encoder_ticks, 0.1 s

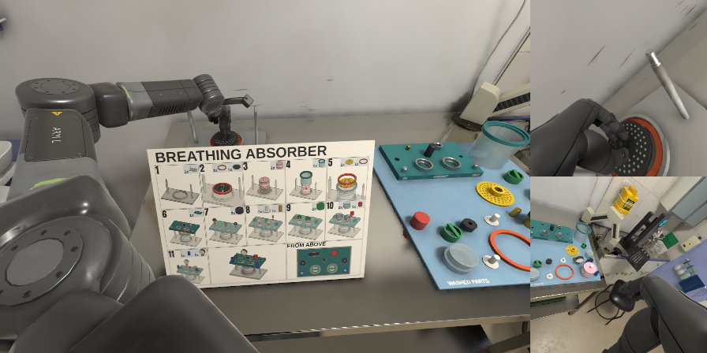R joints 121 65 -60 94 89 -115 28, 365 -385 483, 0 0 -100, 100 0 0, 96, tips 15 -12 123, 21 106 124, 4 106 125, -13 107 122, -28 104 102. L joints 91 77 -107 78 60 -50 56, 487 614 59, -1 3 -100, -77 -64 -2, 8, tips 12 -33 125, 22 -55 125, 5 -56 126, -10 -43 56, -22 -41 51. Torso joints 379. Base. Head 41 45. Camera 53 55 551, 53 46 -71, 66 -75 0
3426,2792,1370,3122,3064,740,2369,96,15,-12,123,21,106,124,4,106,125,-13,107,122,-28,104,102,3088,2919,826,2939,2733,1484,2691,8,12,-33,125,22,-55,125,5,-56,126,-10,-43,56,-22,-41,51,379,0,0,2048,2517,2561

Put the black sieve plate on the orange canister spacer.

3426,2792,1370,3123,3064,740,2369,96,15,-12,123,21,106,124,4,106,125,-13,107,122,-28,104,102,3138,2938,868,2962,2754,1405,2638,11,12,-31,125,21,-57,125,5,-58,125,-10,-43,56,-22,-41,51,379,0,0,2048,2517,2561
